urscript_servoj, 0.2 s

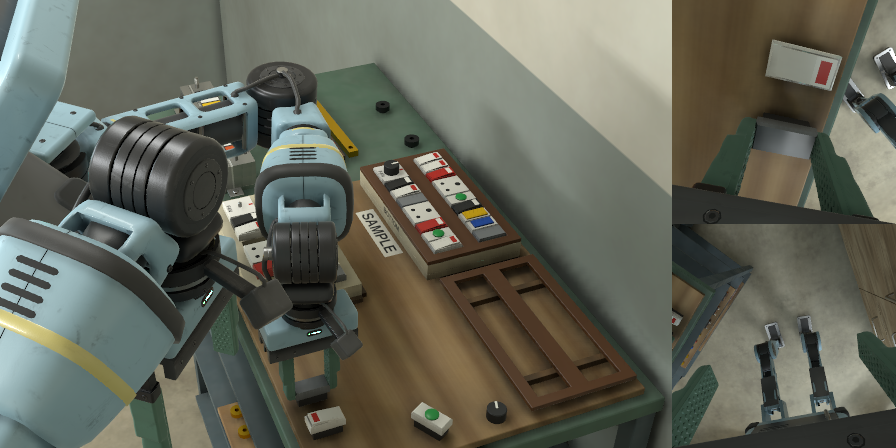R joints 144 18 -71 89 -64 115 -99, 428 -62 359, 0 0 -100, 0 -100 0, 110. L joints 114 60 -90 129 -94 88 19, 397 252 44, 0 0 -100, -76 -65 0, 44. Torso joints 386. Base. Camera 726 -528 934, -28 75 -60, 94 34 -2
servoj([2.5093, 0.3141, -1.2431, 1.5537, -1.1170, 2.0036, -1.7272]) # right
rq_move(0) # right
servoj([1.9902, 1.0558, -1.5677, 2.2500, -1.6365, 1.5432, 0.3255]) # left
rq_move(154) # left
set_torso([0.386])
set_base([0.000, 0.000, 0.0000])

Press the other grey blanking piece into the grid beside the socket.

servoj([2.5096, 0.3138, -1.2431, 1.5541, -1.1167, 2.0036, -1.7264]) # right
servoj([2.0283, 1.0771, -1.5319, 2.2543, -1.5782, 1.5842, 0.3075]) # left
rq_move(177) # left
set_base([0.000, 0.000, -0.0003])
